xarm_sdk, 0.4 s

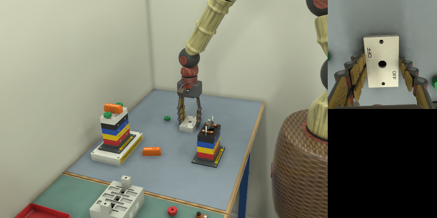R 542 -186 27, 0 0 -100, -99 14 0, 57. Camera 244 1006 705, 29 -84 -45, -95 -30 -5
arm.set_servo_cartesian([541.6, -185.6, 27.5, -180.0, 0.1, -98.0])
arm.set_gripper_position(369)

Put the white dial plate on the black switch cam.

arm.set_servo_cartesian([530.7, -169.0, 94.4, -180.0, 0.1, -97.5])
arm.set_gripper_position(306)
